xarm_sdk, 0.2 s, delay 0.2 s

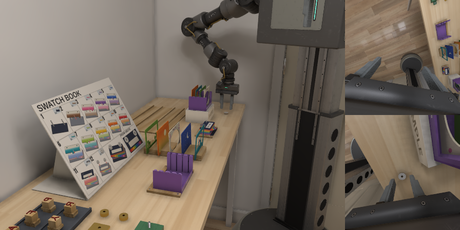R 88 -367 42, 0 -1 -100, 48 -88 1, 38. L 551 350 479, 0 0 -100, 0 -100 0, 110. Base. Camera 1281 705 494, -59 -75 -30, -79 62 0
right.set_servo_cartesian([88.2, -366.7, 41.9, 179.7, 0.3, 28.6])
right.set_gripper_position(295)
left.set_servo_cartesian([551.4, 349.8, 479.4, 179.9, 0.1, 0.0])
left.set_gripper_position(850)
base.move(0.0, 0.0, 0.0)

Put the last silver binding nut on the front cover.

right.set_servo_cartesian([88.7, -365.8, 34.6, 179.8, 0.1, 28.6])
left.set_servo_cartesian([550.6, 349.2, 479.9, 179.9, 0.1, 0.0])
base.move(-0.2, 0.0, 0.0)
